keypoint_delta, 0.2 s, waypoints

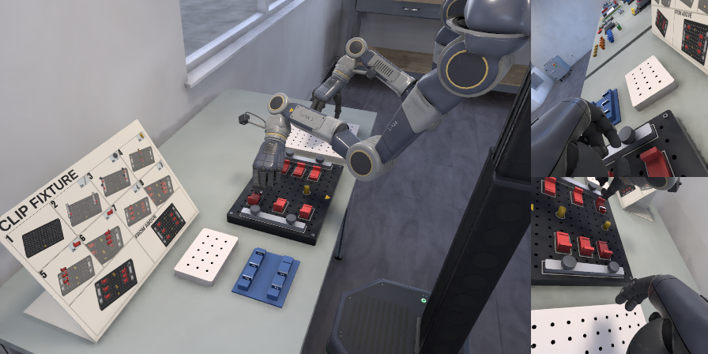R 208 611 1167, 0 100 -1, -85 0 -52, 80, tips 15 -1 124, 24 94 125, 6 94 125, -10 40 66, -21 39 59. L -6 656 831, -7 97 -23, 26 24 93, 4, tips 18 -33 106, 18 -61 108, 6 -43 74, -10 -40 66, -22 -39 59. Base. Camera 709, 1 59 81, 100 -1 0

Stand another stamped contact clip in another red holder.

R500500499504499503496499498t500500500i500500500m500500500r500500500l500500500 L510497450503502508499501500t500500500i500501500m500500500r500500500l500500500 B500500500
